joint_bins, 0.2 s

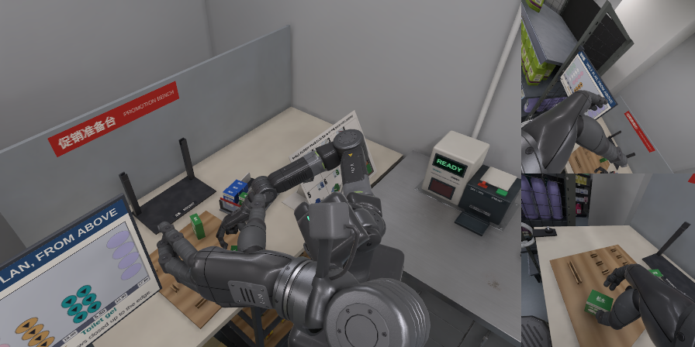R joints 103 74 -120 118 87 -31 28, 407 -240 1001, -12 31 -94, 94 35 0, 47, tips 15 16 124, 23 78 125, 7 78 125, -10 40 66, -21 39 60. L joints 25 131 68 97 -57 86 -49, 139 181 1668, 64 -75 -18, -74 -66 10, 96, tips 15 12 123, 21 -106 124, 4 -106 125, -13 -107 122, -28 -104 102. Torso joints 377. Base. Camera -58 431 1999, 35 -68 -65, -91 -41 -6

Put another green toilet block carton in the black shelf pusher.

128 123 116 125 123 141 133 125 128 128 128 128 128 128 128 128 128 128 128 128 128 128 128 128 128 128 128 128 128 128 255 128 128 128 128 128 128 128 128 128 128 128 128 128 128 128 128 128 128 128
